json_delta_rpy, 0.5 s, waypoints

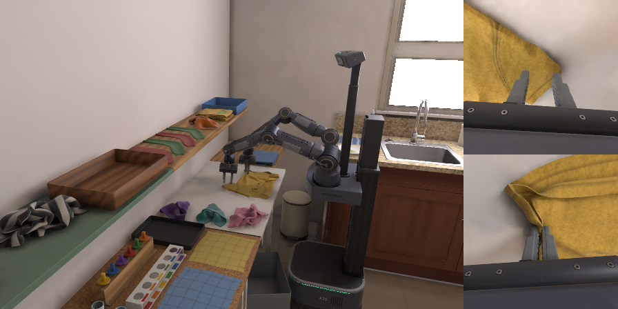R 598 -142 767, 0 0 -100, -100 -1 0, 4. L 664 99 788, 6 -5 -100, 98 17 6, 34. Base. Camera 70 2009 1670, 27 -90 -33, -96 -29 1

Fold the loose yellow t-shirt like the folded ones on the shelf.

{"right": {"position": {"x": 0.0, "y": 0.0, "z": 0.1}, "grip": 0.05}, "left": {"position": {"x": 15.9, "y": -9.6, "z": -33.9}, "rotation": {"roll": -3.1, "pitch": 2.3, "yaw": 4.8}}, "base": {"forward": 0.0, "left": 0.1, "turn_left": 0.0}}
